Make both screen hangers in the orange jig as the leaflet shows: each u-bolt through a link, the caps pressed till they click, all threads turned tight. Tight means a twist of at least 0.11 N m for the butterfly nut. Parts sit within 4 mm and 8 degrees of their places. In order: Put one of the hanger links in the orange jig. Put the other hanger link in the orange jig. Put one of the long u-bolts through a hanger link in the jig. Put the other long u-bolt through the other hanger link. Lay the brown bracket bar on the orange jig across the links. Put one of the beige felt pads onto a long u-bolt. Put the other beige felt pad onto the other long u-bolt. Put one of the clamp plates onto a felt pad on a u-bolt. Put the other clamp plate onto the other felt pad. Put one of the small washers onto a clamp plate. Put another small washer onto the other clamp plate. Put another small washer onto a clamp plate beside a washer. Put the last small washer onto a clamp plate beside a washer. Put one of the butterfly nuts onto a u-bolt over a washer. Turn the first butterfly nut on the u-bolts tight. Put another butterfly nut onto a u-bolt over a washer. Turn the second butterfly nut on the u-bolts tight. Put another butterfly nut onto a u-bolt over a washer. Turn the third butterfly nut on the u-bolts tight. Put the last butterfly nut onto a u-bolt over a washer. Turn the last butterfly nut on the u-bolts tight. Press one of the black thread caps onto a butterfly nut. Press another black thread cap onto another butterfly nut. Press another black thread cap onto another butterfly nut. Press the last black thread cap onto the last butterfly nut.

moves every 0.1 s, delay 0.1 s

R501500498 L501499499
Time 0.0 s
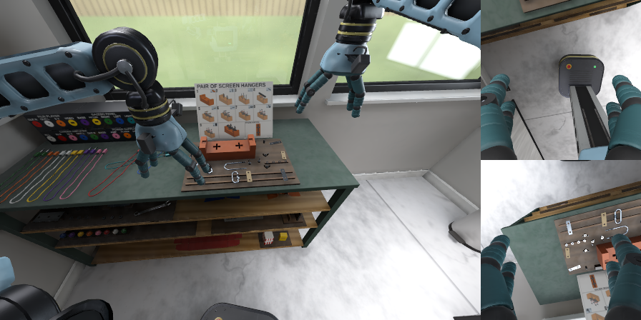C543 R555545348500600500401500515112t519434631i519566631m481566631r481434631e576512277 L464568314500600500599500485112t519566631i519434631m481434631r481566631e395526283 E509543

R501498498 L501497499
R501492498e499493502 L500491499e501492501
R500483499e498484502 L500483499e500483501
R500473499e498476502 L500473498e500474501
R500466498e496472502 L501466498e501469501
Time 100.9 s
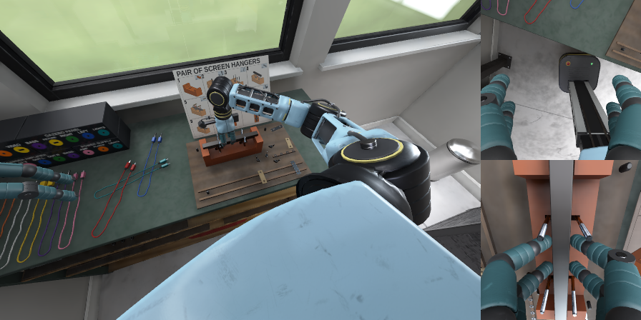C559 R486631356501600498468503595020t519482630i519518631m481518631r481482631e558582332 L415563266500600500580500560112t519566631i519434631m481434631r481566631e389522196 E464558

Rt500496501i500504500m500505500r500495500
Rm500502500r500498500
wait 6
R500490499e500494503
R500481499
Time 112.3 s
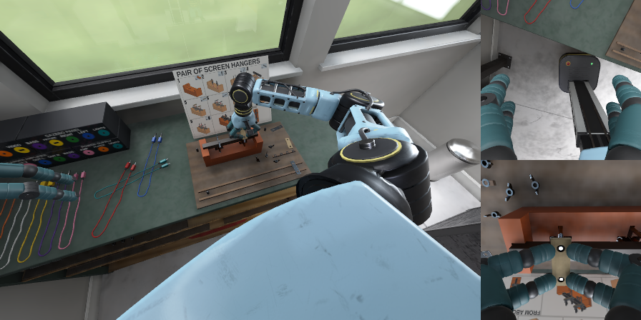C559 R504629360502600505405503470010t519487608i519513609m481513609r481487608e575573330 L415563266500600500580500559112t519566631i519434631m481434631r481566631e388522196 E464558

hold
R501503500499500500500m500491494r500507496
R501508501498500500500
R501512502496500501500
R501512502496500501500
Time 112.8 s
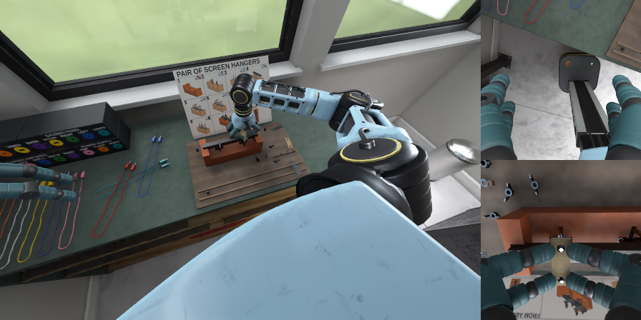C559 R504630360502600504405503470010t519487608i519513609m481513609r481487608e574573330 L415563266500600500580500560112t519566631i519434631m481434631r481566631e388522196 E464558

R501509501
hold
hold
hold
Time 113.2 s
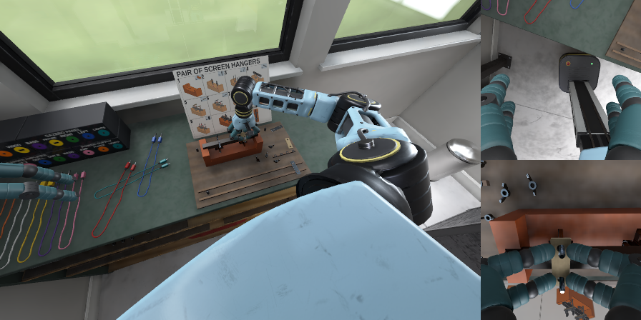C559 R504633361501600501405501470010t519487609i519513609m481513609r481487609e574575330 L415563266500600500580500559112t519566631i519434631m481434631r481566631e389522196 E464558

hold
Rt500502499i500496497m500496497r500504498
Rt500500499i500501500m500501500r500500499
Rt500498500i500502500m500502500r500498500
Rt500495500i500505500m500505500r500495500
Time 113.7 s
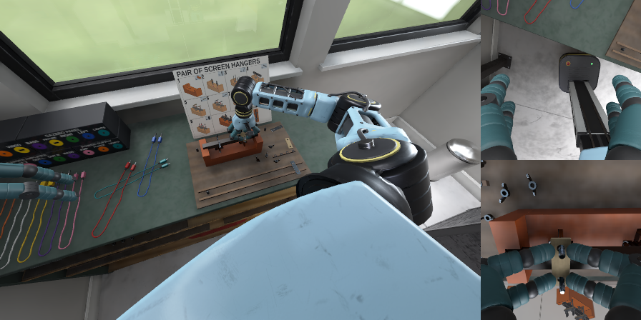C559 R504633361501600501405501470010t519487608i519513609m481513609r481487608e574575330 L415563266500600500580500560112t519566631i519434631m481434631r481566631e389522196 E464558

Rt500491500i500508500m500509500r500492500
Rt500493500r500493500
Ri500505500
hold
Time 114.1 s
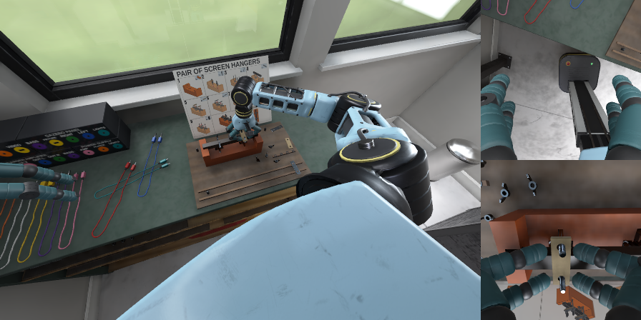C559 R504633361501600501405501470026t519479608i519521609m481521609r481480608e574575330 L415563266500600500580500560112t519566631i519434631m481434631r481566631e389522196 E464558

hold
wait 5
R500491500
R503483500i500499500m500499500
R513475502t500502500i500497499m500497499r500503499
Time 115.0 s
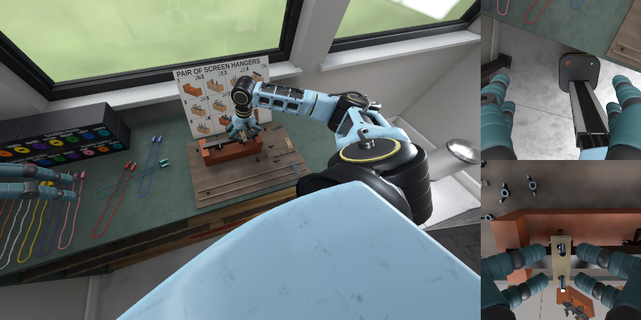C559 R504632361501600501405501470027t519479608i519522609m481522609r481479609e574574330 L415563266500600500580500560112t519566631i519434631m481434631r481566631e389522196 E464558

R527472505500501500500t500500501i500499500m500499500r500500501
R544475509500503500500
R556481512499504501500r500499501
R565487514499504500500
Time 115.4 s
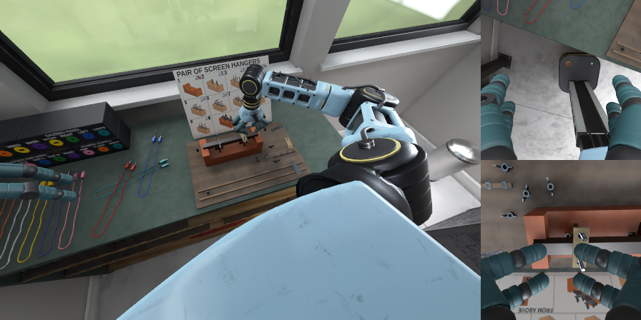C559 R512624363501600501404501471025t519479609i519520609m481521609r481479609e579570329 L415563266500600500580500560112t519566631i519434631m481434631r481566631e389522196 E464558

R568493515499504500500
R568501515500505500500
R566511514500505500500
R562525513500504500500
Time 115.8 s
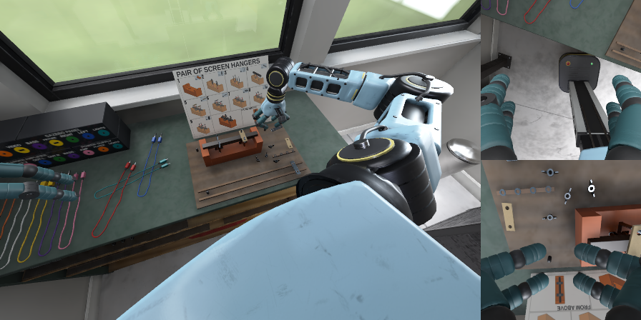C559 R533623368500600500403500476026t519479609i519520609m481521609r481479609e592558323 L415563266500600500580500560112t519566631i519434631m481434631r481566631e388522196 E464558

R556536512500504500500
R550544511
R544546509500503500500
R536540507
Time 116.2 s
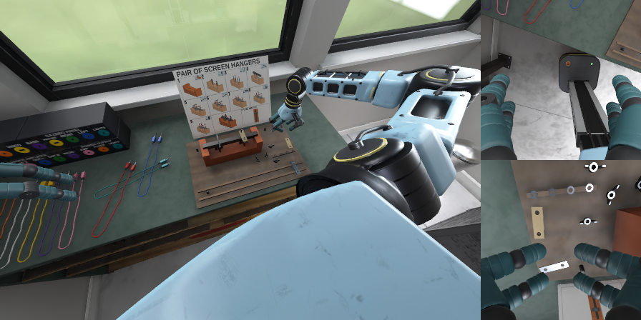C559 R551636372499600499402499480026t519479609i519520609m481521609r481479609e597552318 L415563266500600500580500560112t519566631i519434631m481434631r481566631e388522196 E464558

R527531505501502499500
R517519502
hold
hold
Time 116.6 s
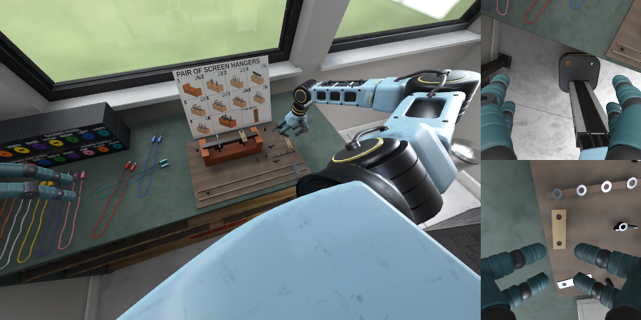C559 R558644374500600500402500482026t519479609i519520609m481521609r481479609e597553318 L415563266500600500580500560112t519566631i519434631m481434631r481566631e388522196 E464558

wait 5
R499499499
hold
hold
R500505496
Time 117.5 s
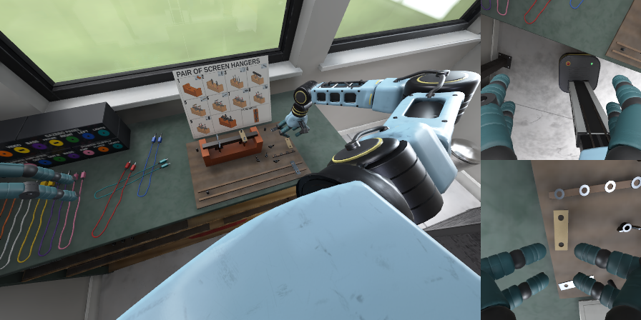C559 R558644374500600500402500482026t519479609i519520609m481521609r481479609e597553318 L415563266500600500580500560112t519566631i519434631m481434631r481566631e388522196 E464558

R501512493
R501522489
R501527487
R501528489
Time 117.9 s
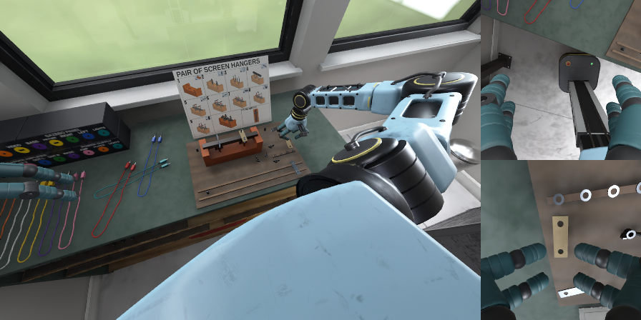C559 R559650372500600500402500482026t519479609i519520609m481521609r481479609e597555318 L415563266500600500580500559112t519566631i519434631m481434631r481566631e388522196 E464558

R501525492
R500519496
R501514497
R500508498
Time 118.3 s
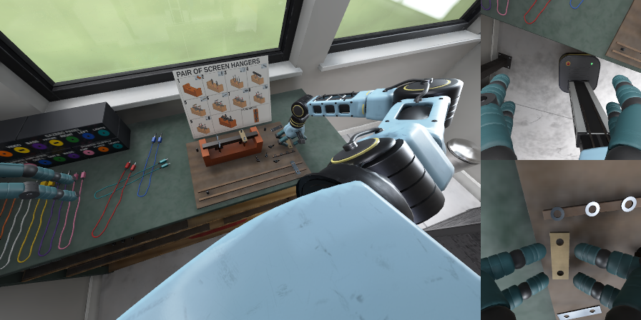C559 R559656370500600500402500482026t519479609i519520609m481521609r481479609e596557319 L415563266500600500580500560112t519566631i519434631m481434631r481566631e388522196 E464558

hold
hold
Rt500505500i500495500m500495500r500505500
hold
Rt500505500r500505500
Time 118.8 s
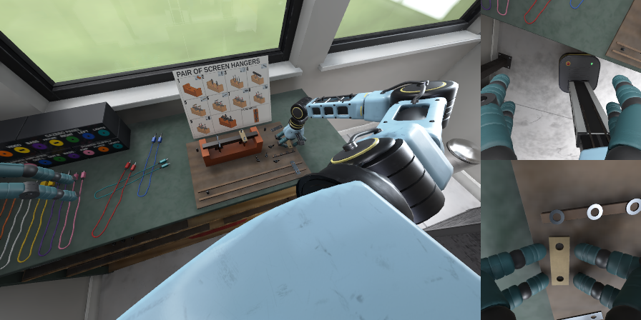C559 R559658370500600500402500482022t519481609i519519609m481519609r481481609e595559319 L415563266500600500580500560112t519566631i519434631m481434631r481566631e388522196 E464558

Rt500505500i500495500m500495500r500505500
Rt500505500i500495500m500495500r500505500
Rt500505500r500505500
Rt500501499i500499499m500499499r500501499
